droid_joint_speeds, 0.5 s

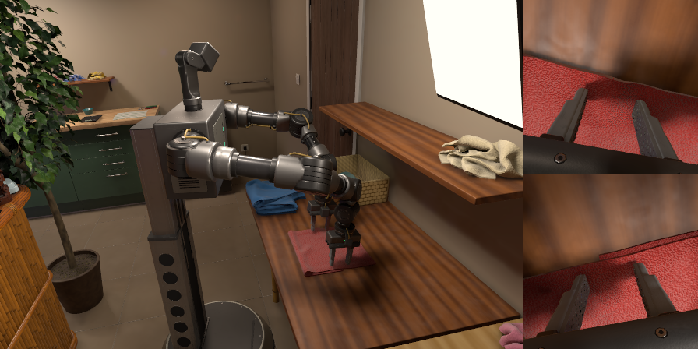R joints 85 15 -121 75 -61 8 51, 550 -185 30, -9 -2 -100, -98 -19 9, 50. L joints 85 0 -121 76 -58 8 90, 506 42 30, -9 -2 -100, 98 19 -9, 50. Torso joints 797. Base. Camera 354 -1197 822, -6 92 -40, 100 4 -6

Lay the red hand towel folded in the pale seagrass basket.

[-0.05, -0.02, -0.01, -0.06, 0.03, -0.02, -0.02, 0.54, -0.05, -0.02, -0.02, -0.07, 0.02, 0.00, -0.04, 0.54, -0.001, 0.000, 0.000, 0.000]
